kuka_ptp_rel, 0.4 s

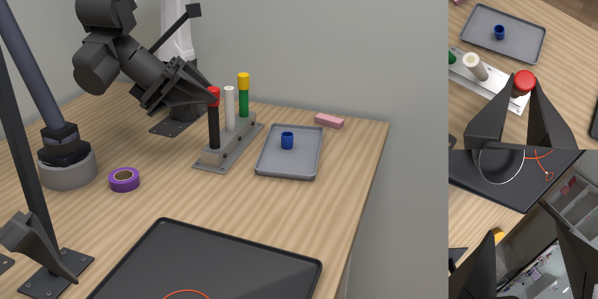R joints -24 -33 137 39 63 13, 303 -313 126, 68 20 -71, 27 82 50, 75. L joints 85 -8 128 77 135 -65, 221 155 140, 68 27 -68, 38 -93 1, 23. Camera 601 -482 458, -43 75 -50, 88 47 -4

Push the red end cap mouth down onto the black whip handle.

L: PTP_REL {A1 2.49, A2 3.63, A3 2.45, A4 -0.69, A5 4.24, A6 5.27}
L: GRIP(13.0)
